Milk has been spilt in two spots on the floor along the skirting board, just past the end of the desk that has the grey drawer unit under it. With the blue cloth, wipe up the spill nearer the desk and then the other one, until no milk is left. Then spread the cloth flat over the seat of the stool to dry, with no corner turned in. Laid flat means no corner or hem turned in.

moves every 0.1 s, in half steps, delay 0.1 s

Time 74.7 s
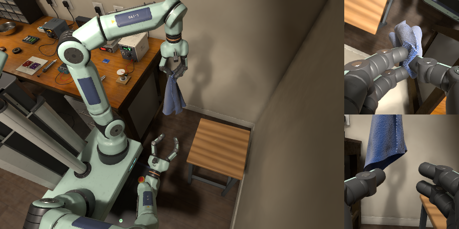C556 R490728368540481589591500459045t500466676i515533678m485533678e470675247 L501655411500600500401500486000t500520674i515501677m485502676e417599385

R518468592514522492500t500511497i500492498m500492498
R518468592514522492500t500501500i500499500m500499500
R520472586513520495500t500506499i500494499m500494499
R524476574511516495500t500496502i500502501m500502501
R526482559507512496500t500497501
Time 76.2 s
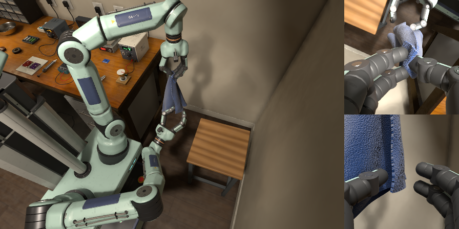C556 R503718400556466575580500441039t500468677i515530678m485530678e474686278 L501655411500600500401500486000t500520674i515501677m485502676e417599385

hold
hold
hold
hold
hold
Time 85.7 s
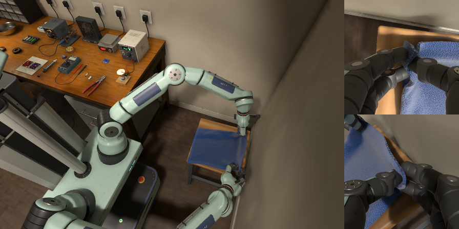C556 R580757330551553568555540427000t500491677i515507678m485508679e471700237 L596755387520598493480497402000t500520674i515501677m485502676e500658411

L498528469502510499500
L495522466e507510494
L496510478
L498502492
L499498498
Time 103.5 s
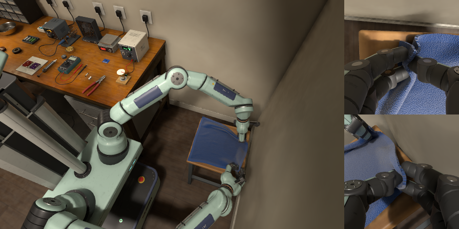C556 R580757330552553567555540427000t500491677i515507678m485508679e470702237 L596759382520598493475498403000t500520674i515501677m485502676e502658406

L500510500t500500501i500483500m500481501
L500510500t500506502i500478501m500476502
L498510501t500508503i500479501m500477502
L500500500i500488501m500481503
Lt500502501i500496501m500483504
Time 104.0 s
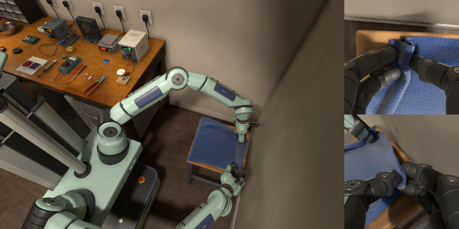C556 R580757330552553567555540427000t500491677i515507678m485508679e470702237 L596761381520598493475498403023t500524677i515477677m485480676e503658406

Lm500486503
Lm500493502
Li500501500
Lm500498502
Lm500496501
L502504506t500494498i500504499m500502499
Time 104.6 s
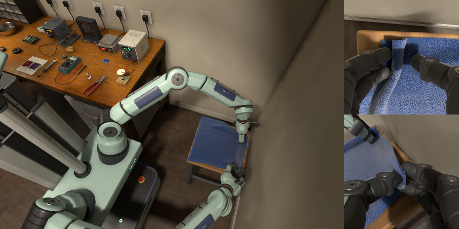C556 R580757330552553567555540427000t500491677i515507678m485508679e470702237 L596761382520598493475498403029t500525677i515477678m485471678e503658406

L505504511t500489497i500507498m500507498
L509504518t500501500i500499500m500502500
L515502525i500497501m500502501
L518502530t500501501i500500501m500498501
L521502534t500494499i500505499m500500501
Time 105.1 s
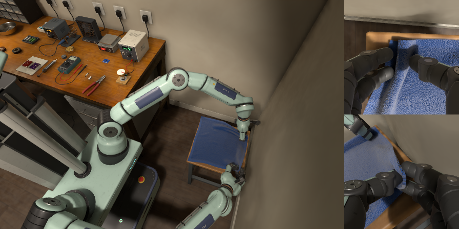C556 R580757330552553567555540426000t500491677i515507678m485508679e470702237 L599761388519598493475498403021t500522676i515479678m485477677e504661407

L519502534t500493498
L519502532t500496499i500503499
L515502527t500499500i500501500
L513502519t500501501i500500501m500497501
L507500513
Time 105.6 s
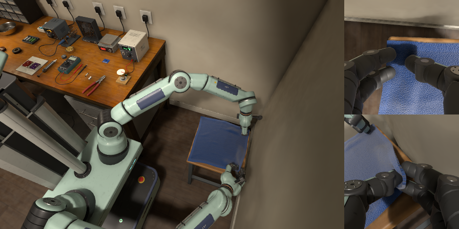C556 R580757330552553567555540426000t500491677i515507678m485508679e470702237 L603761394519598493475498403013t500517675i515483677m485479677e505666408

Lt500508501i500494501m500497502
Lt500507501
Lm500498502
hold
hold
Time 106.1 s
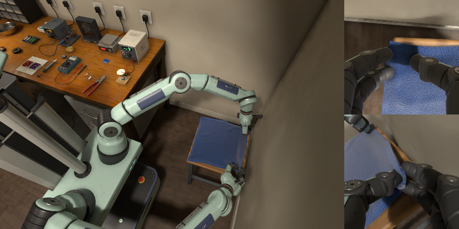C556 R580757330552553567555540427000t500491677i515507678m485508679e470702237 L603761395520598493475498403025t500524677i515477678m485476679e505666408

Lm500499500
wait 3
L494478502t500501500i500499500m500499500
R497498497t500522487i500484491m500483491 L489452505t500505500i500496500m500495500
R485484483t500503496i500500497m500499497 L483426513t500505500i500495500
R472472466t500487499i500514499m500512499 L476418521
R458458449t500484500i500516500m500515500 L469414531e461446525
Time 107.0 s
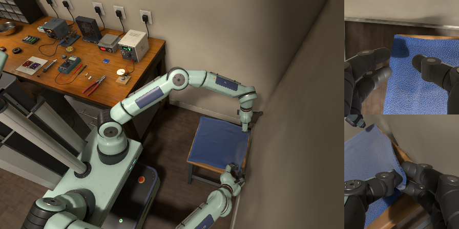C556 R578755328552553567555540426000t500490676i515509677m485510678e469698231 L601750397520598493475498403033t500528677i515473678m485472679e500657409

R447450441t500484501i500515501m500515501 L465416540
R442444437t500493501i500507501m500507501 L461422549
R438444436t500499500i500501500m500501500 L460426554
R436442438i500499500 L459432556
R435442443e442442435 L462438551
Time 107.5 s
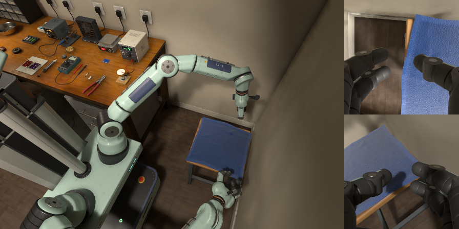C556 R562740310553553567555539426027t500475676i515524678m485524678e457682211 L590727410520598493475498403035t500529677i515472678m485472679e488643416

R436444444 L467450542
R439448448 L478462533
R451458457 L488480518
R465468468
R479484483 L500500500
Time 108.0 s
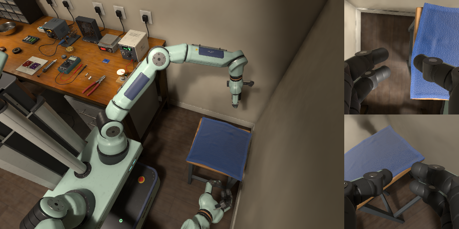C556 R548728297552553567555539426026t500475676i515523678m485523678e443671198 L585719417520598493475498403035t500529677i515472678m485472679e483639418

hold
hold
hold
R500498500
hold
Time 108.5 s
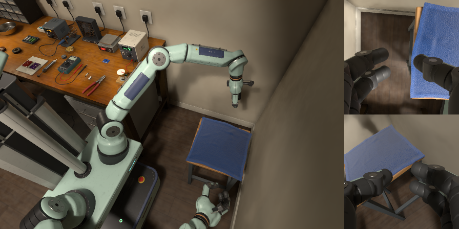C556 R547727297552553567555540426026t500475676i515523678m485523678e442671197 L584719417520598493475498403035t500529677i515472678m485472679e483639418

hold
hold
hold
hold
hold
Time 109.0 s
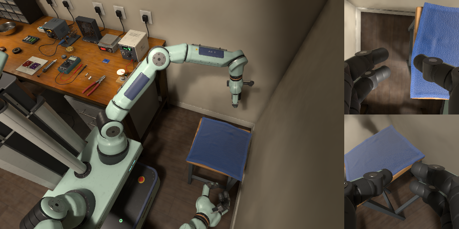C556 R547727296552553567555540426026t500475676i515523678m485523678e442671197 L585719417520598493475498403035t500529677i515472678m485472679e483639418

hold
hold
hold
hold
hold
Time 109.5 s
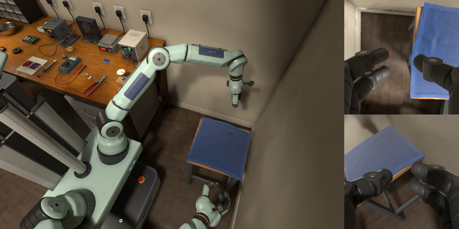C556 R547727296552553567555540427026t500475676i515523678m485523678e442671197 L585719417520598493475498403035t500529677i515472678m485472679e483639418

done
